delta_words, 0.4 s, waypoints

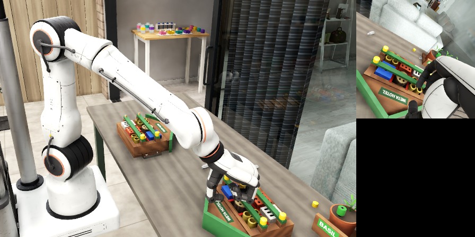R 175 603 707, 0 100 0, 98 0 21, 21, tips 24 36 155, 24 97 157, 9 62 105, -14 57 94, -30 55 85. Base. Camera 720, 2 44 90, 100 -4 0

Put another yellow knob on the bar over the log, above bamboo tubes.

R right 0 tipaway 0 close 1t500500500i500499500m500500499r500500500l500500500 B506464500
